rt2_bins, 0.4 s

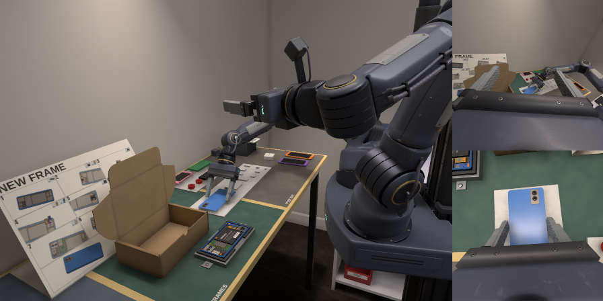R 557 -59 25, 13 58 -81, 98 -22 0, 75. L 349 314 448, 69 -72 -7, -71 -70 10, 110. Camera 243 918 549, 26 -91 -32, -97 -26 -4

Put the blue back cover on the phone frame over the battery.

0 121 135 146 128 128 128 88 128 128 128 128 128 128 0
